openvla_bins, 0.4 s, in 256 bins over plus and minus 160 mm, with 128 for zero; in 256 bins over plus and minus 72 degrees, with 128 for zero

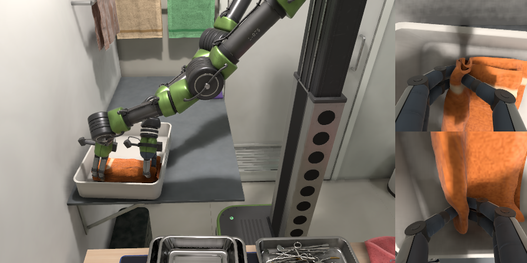R -173 147 1110, -7 85 52, 5 -52 85, 6, tips 0 -11 142, 12 12 145, -12 12 145. L -346 144 1117, -25 85 46, 3 -46 89, 5, tips 0 7 141, 12 -13 146, -12 -15 147. Base. Camera 781, -1 -83 -56

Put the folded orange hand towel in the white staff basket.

128 128 127 128 128 129 77 128 92 141 128 160 137 128 161 137 128 128 127 128 128 128 82 128 161 137 128 98 135 128 99 135 128 128 128
